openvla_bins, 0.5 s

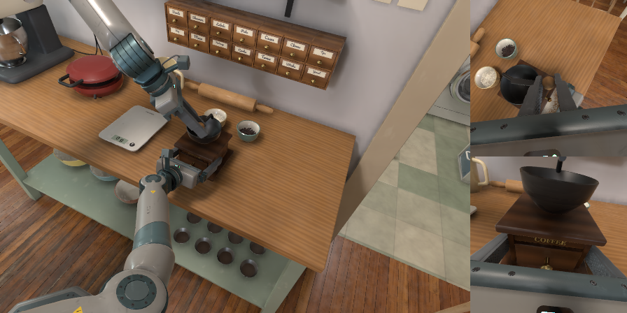R -115 -9 944, 39 -39 84, 90 37 -25, 124. L -95 -78 772, 47 52 71, 19 72 -66, 26. Camera 1606, 8 -68 -72

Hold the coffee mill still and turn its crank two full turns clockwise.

128 128 128 128 128 128 227 82 86 163 128 128 128 45
